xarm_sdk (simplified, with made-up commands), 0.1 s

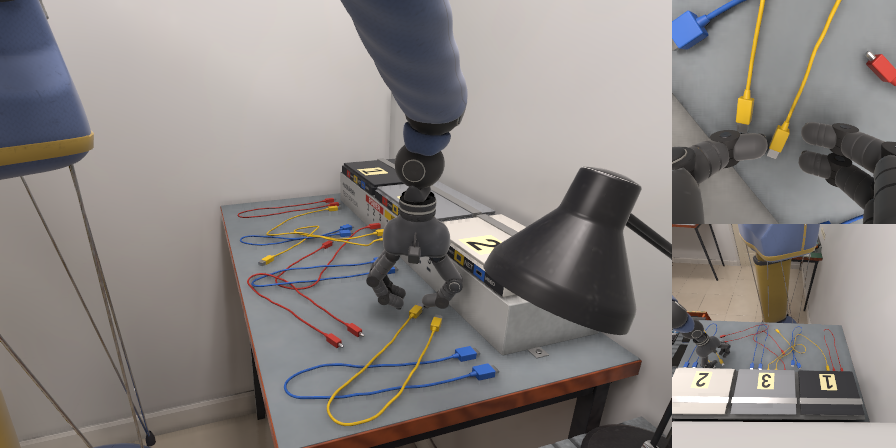R 495 -632 28, 7 3 -100, -49 87 -1, 30, tips 0 -27 159, 15 25 160, -15 26 160. Camera -112 -1038 464, 66 66 -36, 70 -71 -1
arm.set_servo_cartesian([494.8, -632.4, 28.3, -179.7, 4.1, -150.6])
arm.set_gripper_position(168)
arm.move_thumb(0.0, -27.2, 158.5)
arm.move_index(15.2, 25.3, 160.0)
arm.move_middle(-15.2, 25.5, 160.0)

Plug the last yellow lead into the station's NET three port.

arm.set_servo_cartesian([494.2, -633.3, 14.7, -179.2, 3.8, -145.0])
arm.set_gripper_position(169)
arm.move_thumb(0.0, -27.6, 158.6)
arm.move_index(15.2, 25.5, 159.7)
arm.move_middle(-15.2, 25.2, 159.9)
